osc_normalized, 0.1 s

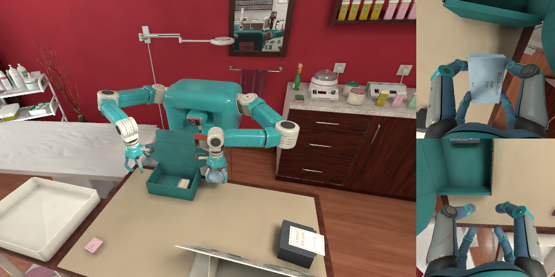R 506 -145 172, -2 0 -100, 78 -63 -2, 51, tips 0 -32 123, 32 0 123, 0 32 123, -32 0 123. L 412 199 120, 1 0 -100, -51 -86 -1, 77, tips 0 47 123, 42 0 123, 0 -44 123, -45 0 123. Base. Camera 1104 423 817, -78 -29 -56, -32 95 -4

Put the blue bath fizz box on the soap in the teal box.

[0.000, 0.000, 0.000, 0.000, 0.000, 0.000, 0.20, 0.000, 0.000, 0.000, 0.000, 0.000, 0.000, 0.000, 0.000, 0.000, 0.000, 0.000, 0.000, 0.015, -0.151, 0.011, 0.000, 0.002, -0.031, 0.02, 0.000, 0.000, 0.000, 0.000, 0.000, 0.000, 0.000, -0.006, 0.000, 0.000, 0.000, 0.000, 0.000, 0.000, 0.000]
